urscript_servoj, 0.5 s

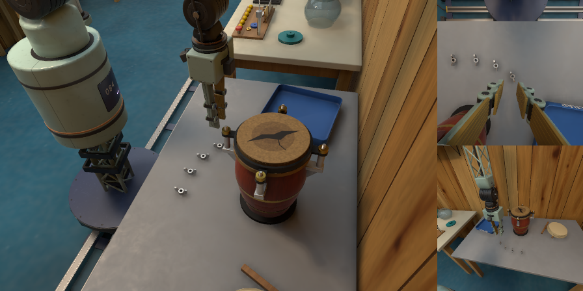R joints 15 41 137 2 2 1, 537 -137 830, 1 0 -100, 30 95 0, 33. Torso joints 143. Base. Camera 678 -870 1470, -13 68 -72, 99 13 -7
servoj([0.2650, 0.7083, 2.3863, 0.0298, 0.0411, 0.0133])
rq_move(207)
set_torso([0.143])
set_base([0.000, 0.000, 0.0000])

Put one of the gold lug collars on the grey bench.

servoj([0.2904, 0.5545, 2.3474, 0.0177, 0.2433, 0.7311])
